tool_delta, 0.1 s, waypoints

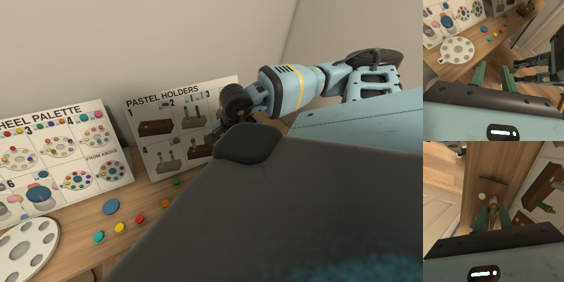R 58 436 357, 0 100 1, -83 -1 55, 23. L -446 295 -126, 39 63 67, 87 -2 -49, 34. Base. Head -54 46. Camera 544, 0 72 70, 100 0 0

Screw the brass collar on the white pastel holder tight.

R500501499500500491478 L501500500500501501500 B500501500 E503500
